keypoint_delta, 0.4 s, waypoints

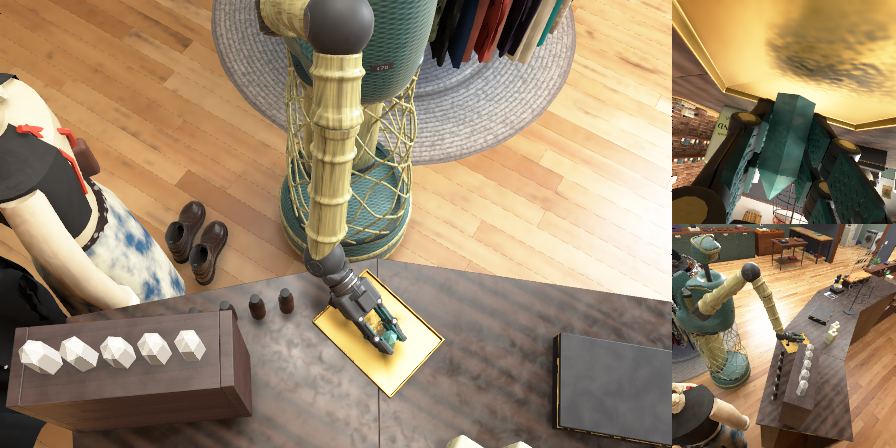R 152 1296 346, 62 49 -62, 71 0 71, 28. Camera 1351, 3 90 43, 100 -3 0

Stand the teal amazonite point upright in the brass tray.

R501513500502501505492501494
